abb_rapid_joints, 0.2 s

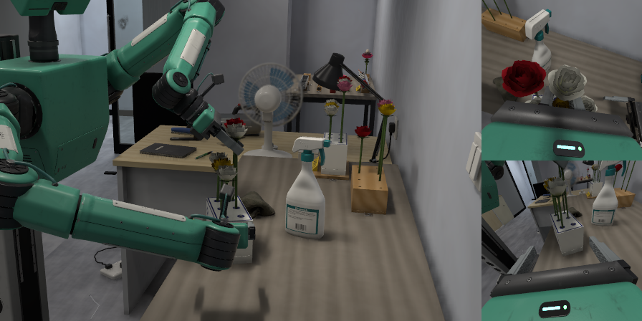R joints 81 53 -100 79 -13 74 -105, 602 -225 137, -24 94 -25, 97 25 2, 110. L joints 126 2 -116 106 -105 80 120, 586 -40 266, 72 20 -67, 27 -96 0, 26. Torso joints 585. Base. Camera 931 -1322 630, -24 93 -29, 97 26 1
T_ROB_R: MoveAbsJ [81.4,53.1,-99.6,78.7,-12.8,74.5,-105.4], vmax, fine, tool0;
T_ROB_R: g_MoveTo 110.0;
T_ROB_L: MoveAbsJ [126.4,2.3,-115.5,106.5,-104.9,80.0,119.6], vmax, fine, tool0;
T_ROB_L: g_MoveTo 26.1;
Set_torso [584.6];
Set_base [0.0,0.0,0.0];

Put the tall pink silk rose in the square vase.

T_ROB_R: MoveAbsJ [81.4,53.1,-99.6,78.8,-12.8,74.4,-105.4], vmax, fine, tool0;
T_ROB_L: MoveAbsJ [128.2,2.1,-113.4,107.9,-102.8,81.8,120.0], vmax, fine, tool0;
